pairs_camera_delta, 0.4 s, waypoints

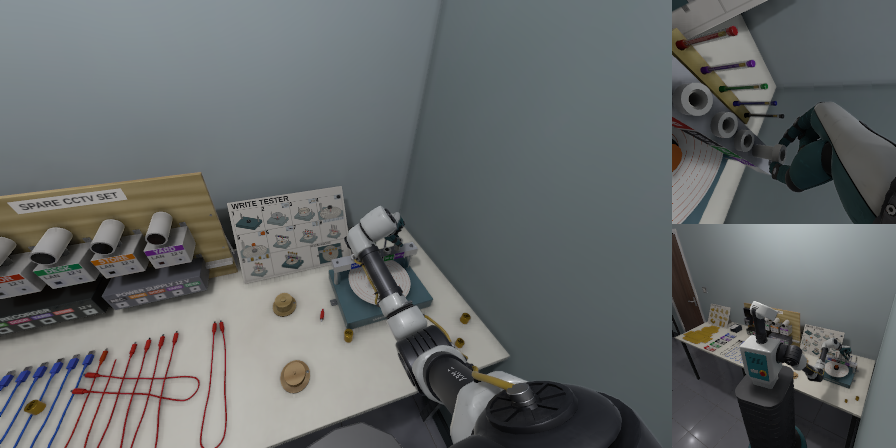R 207 54 811, 62 57 54, -11 -61 78, 10, tips 15 30 124, 15 65 125, 7 45 63, -10 42 56, -22 41 51. Base. Camera 736, 0 -78 -62

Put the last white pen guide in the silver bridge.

position x=+0 y=+3 z=+2 grip=-10 thumb thumb_x=+1 thumb_y=+11 thumb_z=-3 index index_x=+2 index_y=-11 index_z=-3 middle middle_x=+0 middle_y=+0 middle_z=+0 ring ring_x=-1 ring_y=+0 ring_z=+1 little little_x=+0 little_y=+0 little_z=+0 | base forward=+0 left=+0 turn_left=+0.0
